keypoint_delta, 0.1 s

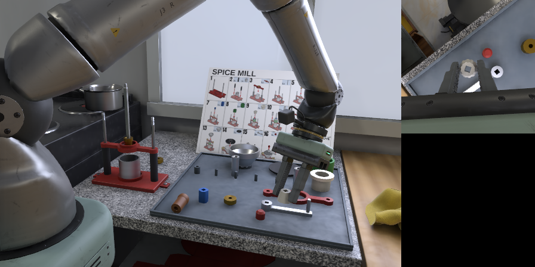R 181 340 662, -34 89 -29, -65 -1 76, 29. Camera 414, 0 30 95, 100 -1 0

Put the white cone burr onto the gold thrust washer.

R464474519475500527514500485
